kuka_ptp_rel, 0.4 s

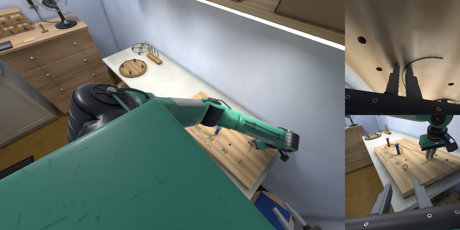R joints -14 39 -10 110 107 -52 97, 428 -197 152, 30 91 -28, 95 -31 0, 41. L joints 56 -1 -80 52 38 -93 -49, 651 37 51, 9 42 -90, -97 24 1, 12. Torso joints 800. Base. Camera 97 57 780, 34 46 -82, 80 -60 0

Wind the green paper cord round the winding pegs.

R: PTP_REL {A1 -0.05, A2 0.01, A3 0.01, A4 0.07, A5 -0.03, A6 0.03, A7 0.01}
L: PTP_REL {A1 -1.81, A2 5.35, A3 5.21, A4 6.61, A5 6.57, A6 5.97, A7 -8.56}
